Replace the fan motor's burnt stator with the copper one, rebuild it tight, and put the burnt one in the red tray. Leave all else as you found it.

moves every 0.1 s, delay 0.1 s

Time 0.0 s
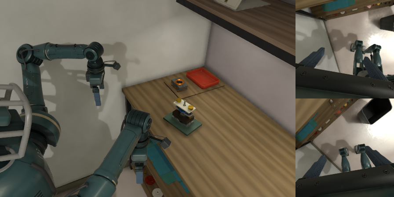C539 R492684381500600501502501400110e458641314 L446673466500600500503500400110e375633483

hold
R500498500 L500498500
R500492500e500492500 L500492500e500492500
R500484500e500483500 L500484500e500483500
R500477500e500478500 L500478500e500478500
R500474500e499477501 L500474500e500477499
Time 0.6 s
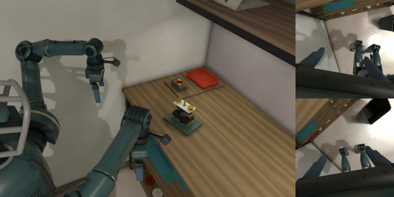C539 R492679381500600501502501400110e458638314 L446668466500600500503500400110e375629482

R500475500e499478501 L500474500e500477499
R500478500e500479500 L500478500e500479500
R500480500e500479500 L500480500e500479500
R500480500e500479500 L500480500e500479500
R500479500e500479500 L500479500e500479500
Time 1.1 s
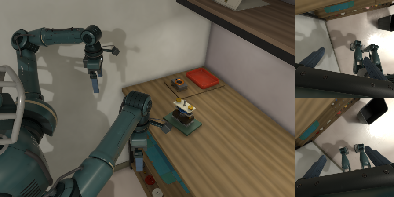C539 R492666381500600501502501400110e458626314 L446655466500600500503500400110e375617482

R500480500e500480500 L500480500e500480501
R500483500e501481499 L500483500e500481501
R500489500e502484498 L500489500e500484502
hold
hold
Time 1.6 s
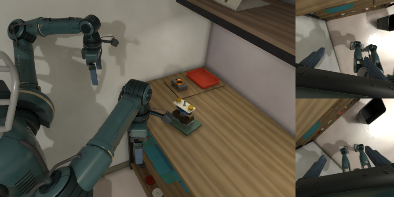C539 R492657381500600501502501400110e458615314 L446647466500600500503500400110e375606483

R500500500
hold
hold
B501500501
B505499507
B511499517
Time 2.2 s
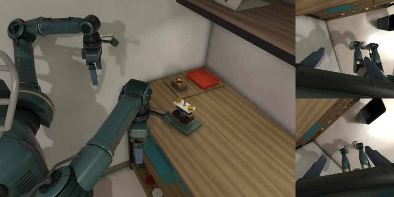C539 R492658381500600501502501400110e458615314 L446647466500600500503500400110e375606483

B518498528
B525497538
B532497547
B537497555
B542496563
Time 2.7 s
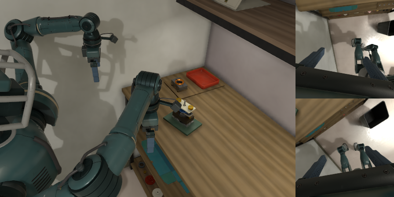C539 R499658391500600501512501401110e475615323 L445647471500600500512500401110e372606481

B545496569
B549496574
B551496577
B552497579
B552497580
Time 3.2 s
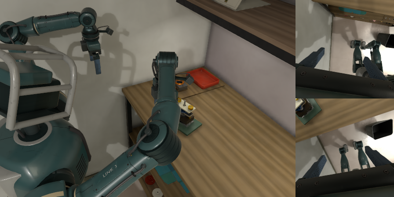C539 R514658424500600501539501408110e508615350 L441647487500600500540500408110e368606476

B552497579
B550496576
B548496571
B544496566
B539497560
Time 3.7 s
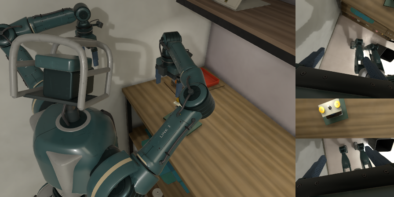C539 R520658462499600501564501423110e535615389 L431647500500600500564500424110e365606469

B534497552
B529497543
B522498534
B515498524
B508499513
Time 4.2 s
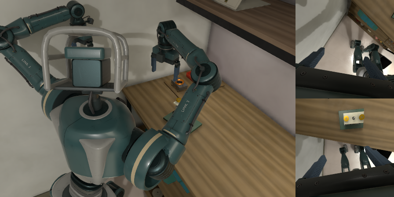C539 R517658485499600501576501436110e546615417 L424647507500600500577500436110e364606464

hold
hold
hold
hold
hold
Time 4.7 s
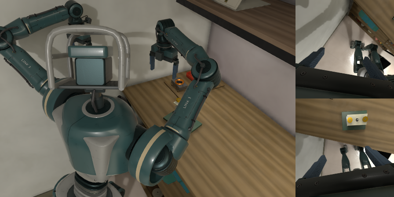C539 R516658489499600501579501438110e547615421 L422647508500600500579500439110e363606463

R504506502
R509511504500503500460
R511514504500516500460
R512515505500530500460
R514518506500537500463
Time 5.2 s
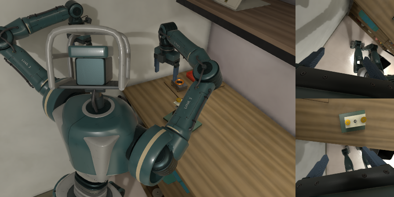C539 R520662490499600501568501426092e548617421 L422647508500600500579500439110e363606463

R517522507500540500500
R519525508500542500500e503505501
R520526508500542500500
R519524508500539499500
R517522507500535499500
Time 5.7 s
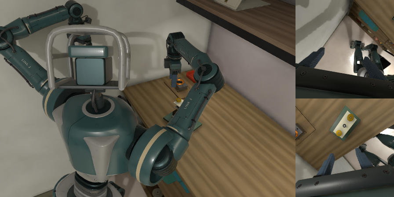C539 R530675495499600500498500400059e550620422 L422647508500600500579500439110e363606463

R512516506501526500500
R508511504501517500500
R504505501500508500500
hold
R500500500500500500500
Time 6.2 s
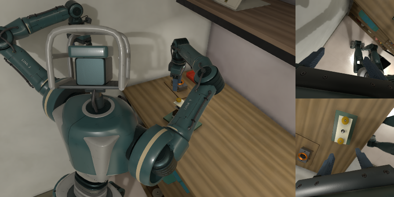C539 R535681497500600501463500407059e551623423 L422647508500600500579500439110e363606463

hold
R500500500500501500483
R501501500500508500500
R501502501500516500500
R501503501500526500500
R501503501500536500500e495494500
R502504500500542499500
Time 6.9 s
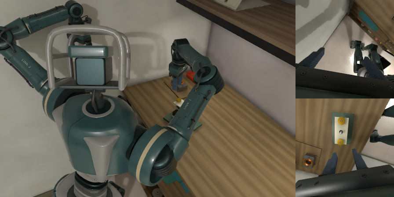C539 R535682497500600501448500414042e550623423 L422647508500600500579500439110e363606463

R502504501500544499500
R501505501500544500500
R502505501501545500500
R502505500501545500500
R502504501500545500500e493494501
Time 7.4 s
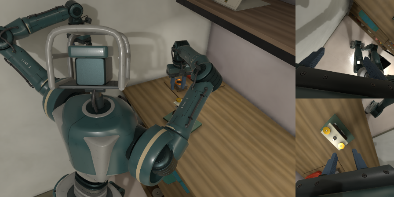C539 R536685497500600501401500485042e548620424 L422647508500600500579500439110e363606463

R502504501500545500500e492494502
R501505501500544500500e496498501
R502505500500544500500e500502501
R503506501500545500500e502504501
R503506501500545500500e503504501
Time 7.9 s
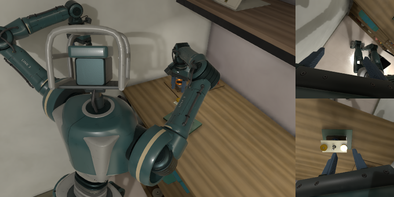C539 R537687498500600501423499564042e546619424 L422647508500600500579500439110e363606463

R502506501500545500500e501503501
R502506501500545499500e501504501
R502505501500545499500e501504501
R502505501500545500500e503505501
R502505501501544500500
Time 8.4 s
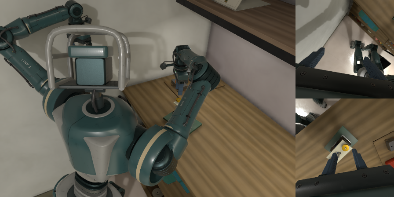C539 R538690498500600501488499599042e547621425 L422647508500600500579500439110e363606463

R502505501500541500500e501503500
R501505500500538500500e502504501
R501504500500536500500
R501504500500533500500
R501506501500523500500
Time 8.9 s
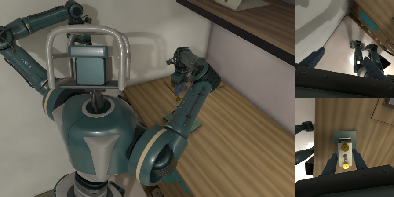C539 R539693499500600501566499575042e547622425 L422647508500600500579500439110e363606463

R501508501500513500500
R501506500
R500502500500501500500
hold
hold
R500510500
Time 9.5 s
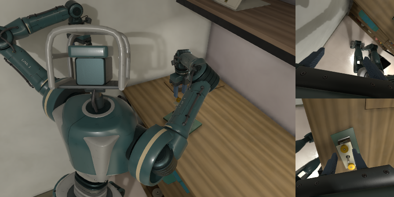C539 R539696499500600501582500557042e547623426 L422647508500600500579500439110e363606463

R499519500
R499523500
R500520500
R500512500
hold
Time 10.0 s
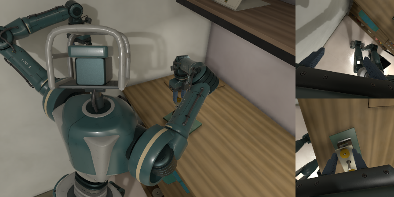C539 R539704499500600501582500558042e547627428 L422647508500600500579500439110e363606463

hold
R500500500500500500478
hold
hold
hold
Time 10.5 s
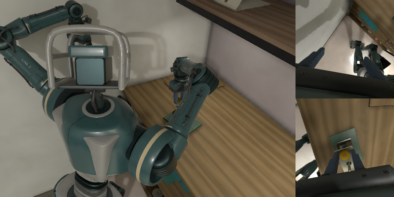C539 R539705499500600501582500558030e547627428 L422647508500600500579500439110e363606463

hold
hold
hold
R500500500500500500490
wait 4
R500500500500478500500
R500500500500456500500
R500500500500447500500
